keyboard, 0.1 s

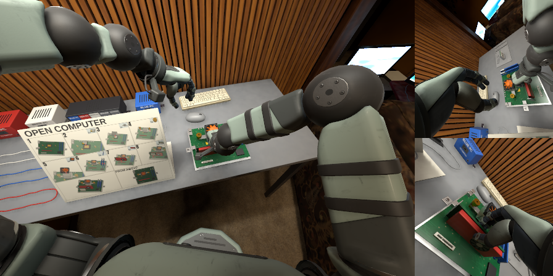R 20 568 363, 0 100 6, -22 -6 97, 12, tips 11 25 105, 19 49 106, 5 49 105, -8 36 46. L -70 308 348, 1 100 4, -71 4 -70, 32, tips 13 -17 104, 20 -62 105, 5 -62 105, -8 -34 55. Base. Head 7 54. Camera 650, 0 81 58, 100 0 0

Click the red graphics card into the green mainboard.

L> x1
